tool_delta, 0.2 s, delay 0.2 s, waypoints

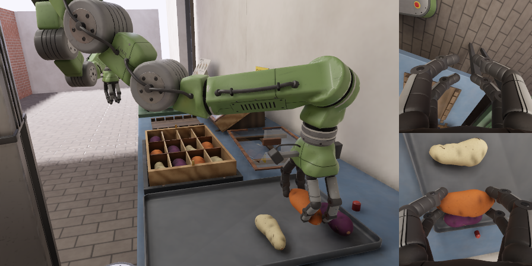R 205 322 503, -2 99 15, -20 -15 97, 58, tips 19 -35 146, 18 39 146, -18 39 146, -18 -46 147. L -443 255 1378, 0 100 0, -55 0 83, 19, tips 19 17 146, 18 -17 146, -18 -17 146, -18 16 147. Base. Camera 398, -1 31 95, 100 4 0

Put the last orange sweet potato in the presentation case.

R520584470500500500486t499506499i500486498m500486498r500518498 L500500500501500500499t500500500i500500500m500500500r500500500 B500500500
